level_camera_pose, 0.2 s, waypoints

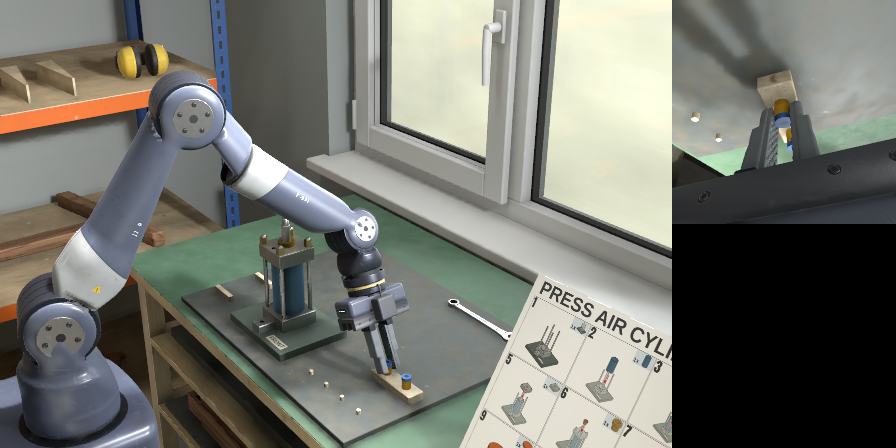R 68 780 1207, 24 91 -34, 81 0 59, 14. Base. Camera 826, -1 40 92, 100 2 0
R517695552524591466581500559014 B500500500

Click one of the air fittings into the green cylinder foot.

R517693552525591466580500559000
